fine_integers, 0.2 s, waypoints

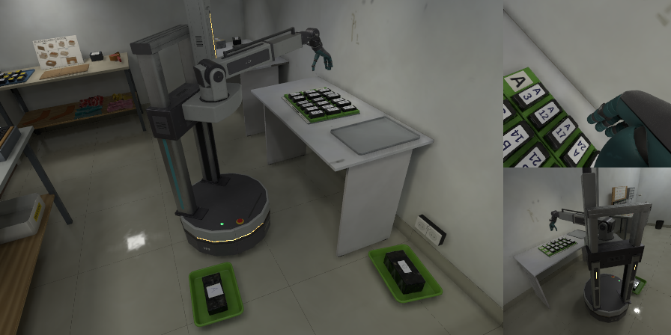R 510 574 971, -7 -13 -99, 66 74 -14, 93, tips 15 -6 122, 21 101 120, 4 102 123, -12 103 120, -28 100 99. Base. Camera 828 -1374 1587, -33 75 -57, 93 35 -8
50980,57417,97117,-11068,-29118,2272,9298,1470,-648,12200,2130,10085,11993,370,10215,12306,-1236,10268,11960,-2834,10009,9925,0,0,0

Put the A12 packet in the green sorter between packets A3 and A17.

49850,53826,102197,-10906,-29118,2496,9310,1484,-646,12202,2135,10069,12023,362,10236,12303,-1322,10227,11964,-2823,10017,9942,-43,-43,-7
